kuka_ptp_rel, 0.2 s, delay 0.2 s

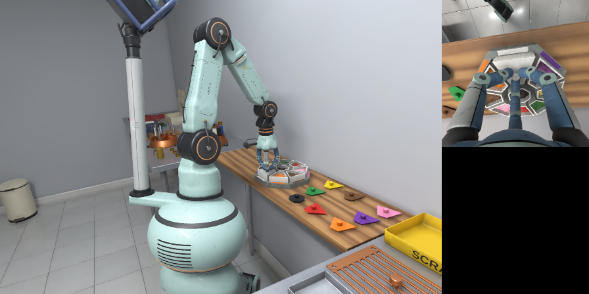R joints 35 4 138 12 30 -52, 235 -177 64, 1 0 -100, 99 12 1, 11, tips 0 -13 147, 11 7 147, -13 7 146. Torso joints 217. Camera -854 -420 512, 88 36 -29, 36 -93 -9

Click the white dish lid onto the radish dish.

GRIP(26.0)
SET_thumb({thumb_x 0.0, thumb_y -4.1, thumb_z -0.1})
SET_index({index_x 3.4, index_y 1.7, index_z 0.0})
SET_middle({middle_x -2.9, middle_y 1.8, middle_z 0.1})
